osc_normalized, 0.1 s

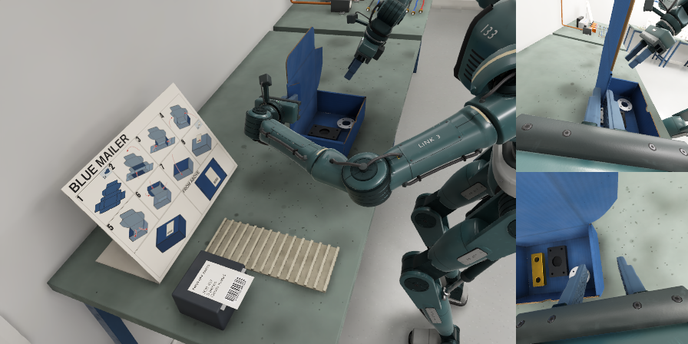R 449 -139 151, 48 4 -88, 5 -100 -2, 47. L 554 96 181, -3 -97 -26, -100 3 -1, 6. Base. Camera 195 972 773, 37 -65 -67, -91 -40 -11

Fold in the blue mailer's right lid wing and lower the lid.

[0.008, -0.068, 0.031, 0.042, -0.057, 0.093, -0.37, 0.000, 0.000, 0.000, 0.000, 0.000, 0.000, 1.00, 0.000, 0.000, 0.000]
